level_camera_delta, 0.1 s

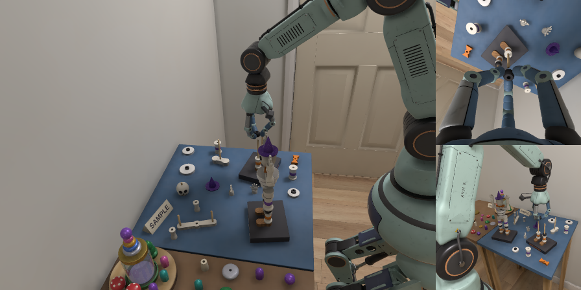R 80 571 840, 0 100 0, -98 0 21, 16, tips 0 -15 146, 15 8 146, -14 8 146. Base. Camera 1549, -5 59 81, 100 8 0

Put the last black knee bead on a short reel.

R502507497500500499485t500504498i495497498m506496497 B500500500
